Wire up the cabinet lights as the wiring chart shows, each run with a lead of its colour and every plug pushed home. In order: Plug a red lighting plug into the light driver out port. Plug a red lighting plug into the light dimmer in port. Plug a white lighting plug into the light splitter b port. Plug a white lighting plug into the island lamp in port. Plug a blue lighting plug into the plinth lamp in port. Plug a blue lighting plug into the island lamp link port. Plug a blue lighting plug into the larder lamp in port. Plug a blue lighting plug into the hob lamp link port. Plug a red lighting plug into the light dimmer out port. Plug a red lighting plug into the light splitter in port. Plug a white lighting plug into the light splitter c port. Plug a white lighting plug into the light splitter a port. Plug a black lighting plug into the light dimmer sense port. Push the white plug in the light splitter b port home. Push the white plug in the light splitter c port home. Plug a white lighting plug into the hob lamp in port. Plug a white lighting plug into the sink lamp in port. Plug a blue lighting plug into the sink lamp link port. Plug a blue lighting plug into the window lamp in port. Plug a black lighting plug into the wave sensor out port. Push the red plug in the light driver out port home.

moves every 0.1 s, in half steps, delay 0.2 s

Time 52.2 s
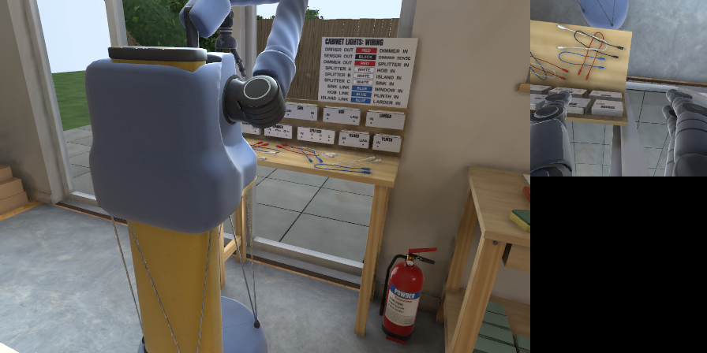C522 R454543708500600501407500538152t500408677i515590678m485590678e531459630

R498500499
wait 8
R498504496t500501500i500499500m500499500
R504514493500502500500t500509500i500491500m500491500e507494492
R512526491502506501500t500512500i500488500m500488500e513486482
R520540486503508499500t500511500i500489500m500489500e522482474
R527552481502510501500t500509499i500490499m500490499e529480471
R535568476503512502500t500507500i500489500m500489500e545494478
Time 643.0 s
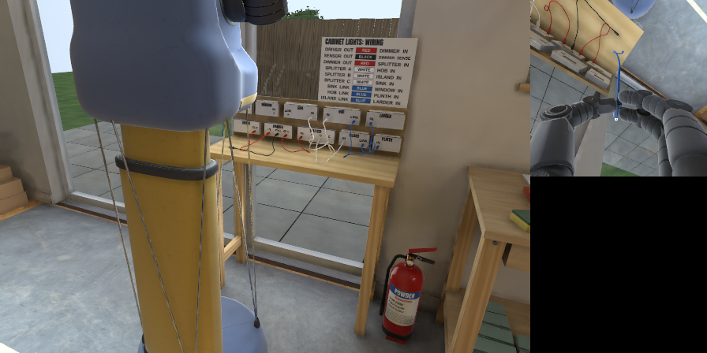C522 R450515714499599513401500489001t500486659i515508660m485511661e540406644

hold
hold
hold
hold
hold
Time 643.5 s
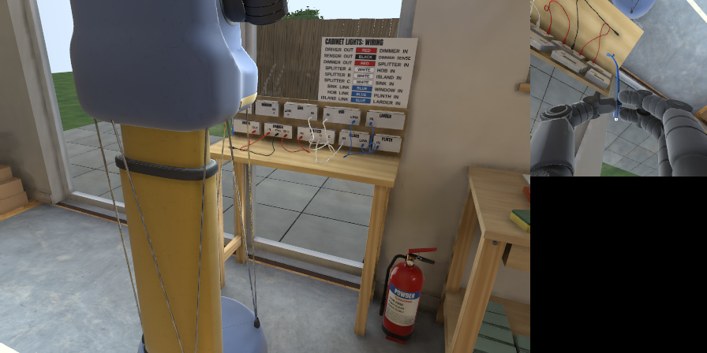C522 R450515714499599513401500489001t500486659i515508660m485511661e540406644

hold
hold
hold
hold
hold
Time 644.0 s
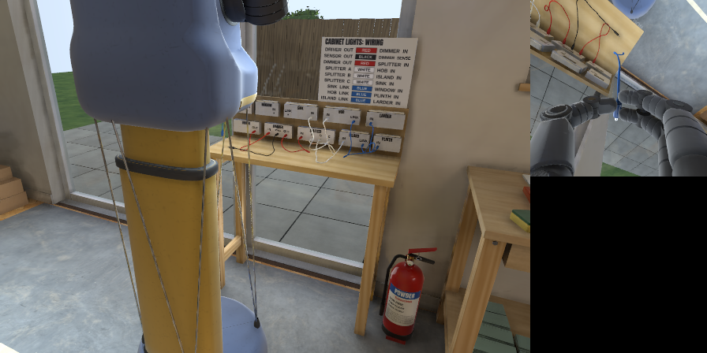C522 R450515714499599513401500489001t500486659i515508660m485511661e540406644

hold
hold
hold
hold
hold
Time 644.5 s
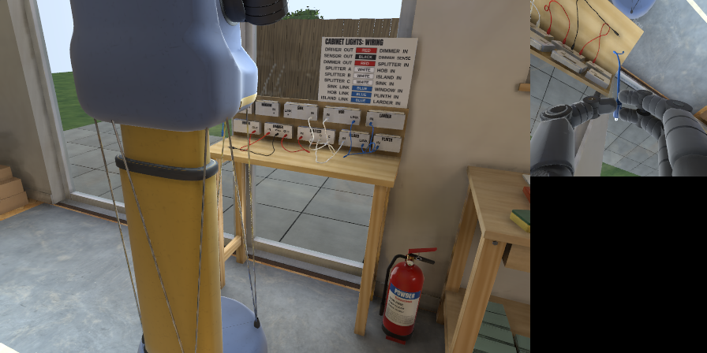C522 R450515714499599513401500489001t500486659i515508660m485511661e540406644

hold
hold
hold
hold
hold
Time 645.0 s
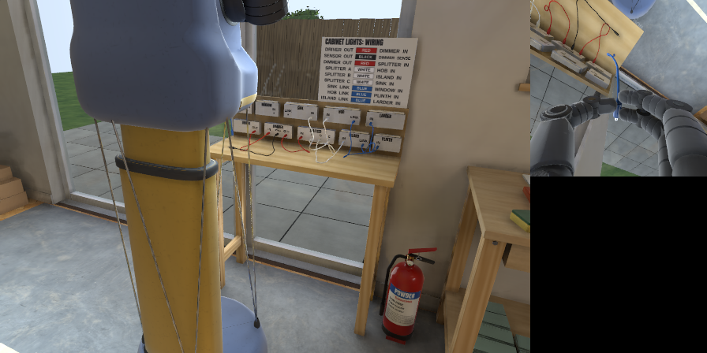C522 R450515714499599513401500489001t500486659i515508660m485511661e540406644

hold
hold
hold
hold
hold
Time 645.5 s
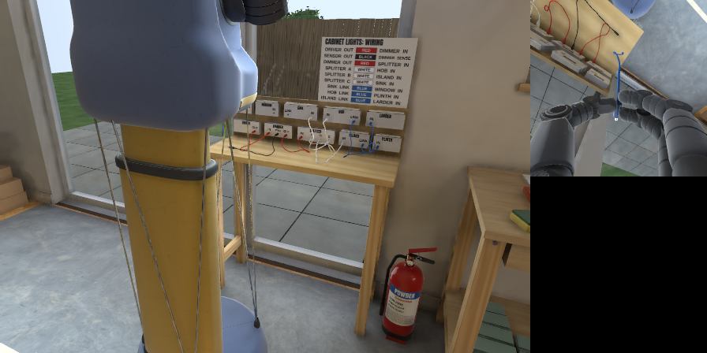C522 R450515714499599513401500489001t500486659i515508660m485511661e540406644

hold
hold
hold
hold
hold
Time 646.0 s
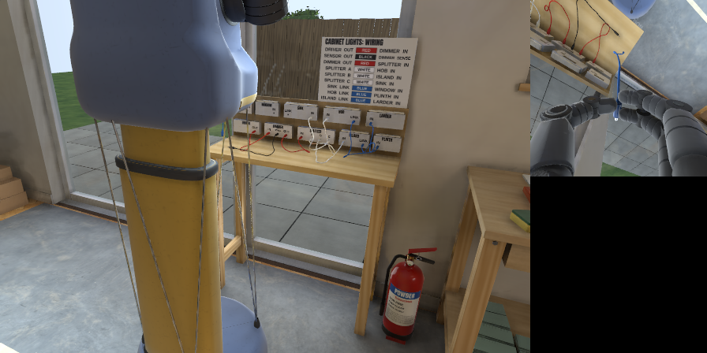C522 R450515714499599513401500489001t500486659i515508660m485511661e540406644

hold
hold
hold
hold
hold
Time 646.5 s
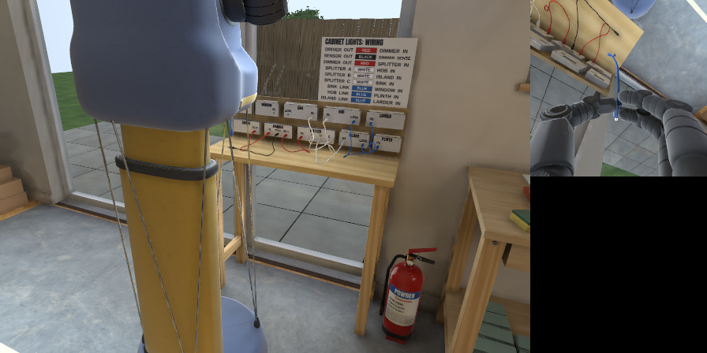C522 R450515714499599513401500489001t500486659i515508660m485511661e540406644

hold
hold
hold
hold
hold
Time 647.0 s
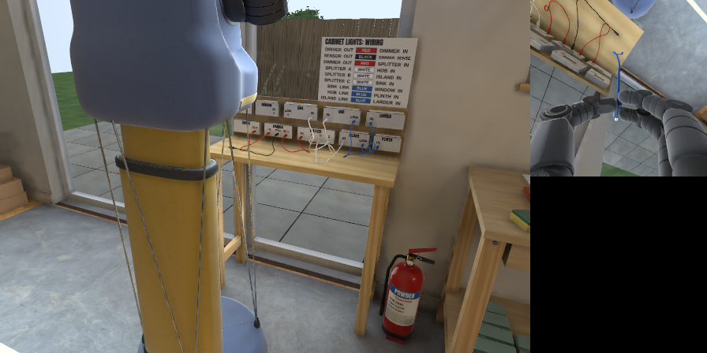C522 R450515714499599513401500489001t500486659i515508660m485511661e540406644

hold
hold
hold
hold
hold
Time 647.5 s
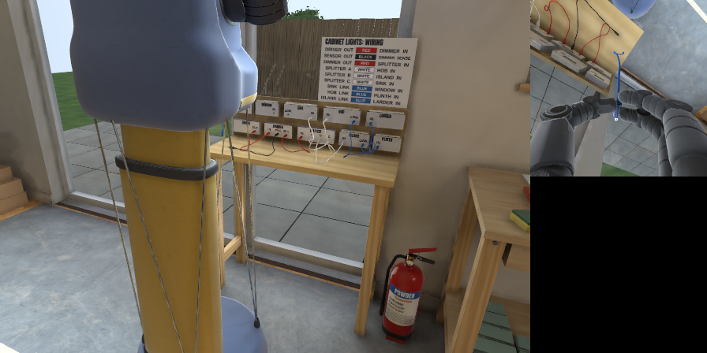C522 R450515714499599513401500489001t500486659i515508660m485511661e540406644

hold
hold
hold
hold
hold
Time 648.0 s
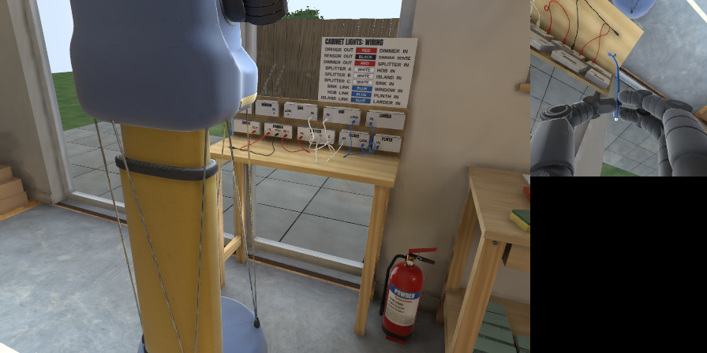C522 R450515714499599513401500489001t500486659i515508660m485511661e540406644

hold
hold
hold
hold
hold
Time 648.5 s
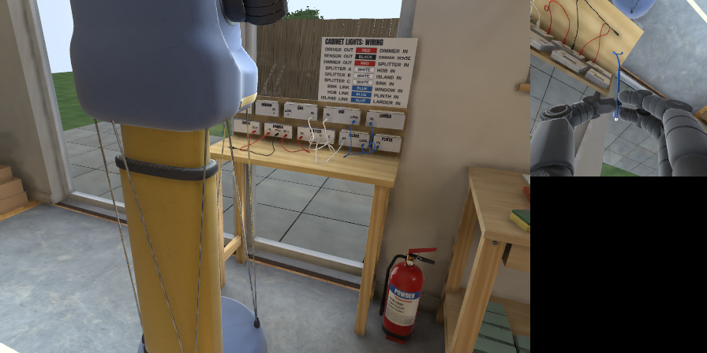C522 R450515714499599513401500489001t500486659i515508660m485511661e540406644

hold
hold
R499508497
R499516497
R499520497
